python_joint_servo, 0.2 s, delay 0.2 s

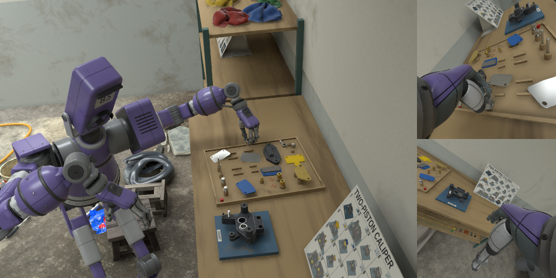R joints 129 42 -65 111 -89 82 -156, 481 -54 1089, 0 1 -100, 67 74 1, 96, tips 15 -12 123, 21 106 124, 4 106 125, -13 107 122. L joints -22 39 90 89 91 -87 -48, 135 648 878, 3 0 -100, -100 -7 -3, 17, tips 15 -29 124, 24 -61 126, 6 -62 125, -10 -42 57. Torso joints 345. Base. Camera 1479 -371 2014, -71 43 -55, 56 83 -7
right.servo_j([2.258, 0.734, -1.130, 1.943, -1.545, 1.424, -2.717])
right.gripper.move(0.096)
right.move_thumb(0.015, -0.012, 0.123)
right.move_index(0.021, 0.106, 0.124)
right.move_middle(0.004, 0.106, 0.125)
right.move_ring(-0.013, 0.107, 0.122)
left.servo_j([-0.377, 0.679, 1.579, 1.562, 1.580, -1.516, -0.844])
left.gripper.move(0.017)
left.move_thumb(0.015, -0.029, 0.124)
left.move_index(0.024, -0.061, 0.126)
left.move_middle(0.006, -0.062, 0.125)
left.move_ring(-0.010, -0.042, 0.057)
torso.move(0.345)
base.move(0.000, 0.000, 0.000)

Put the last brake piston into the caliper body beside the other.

left.servo_j([-0.389, 0.689, 1.600, 1.579, 1.587, -1.530, -0.818])
left.gripper.move(0.002)
left.move_thumb(0.016, -0.046, 0.119)
left.move_index(0.023, -0.053, 0.123)
left.move_middle(0.006, -0.054, 0.122)
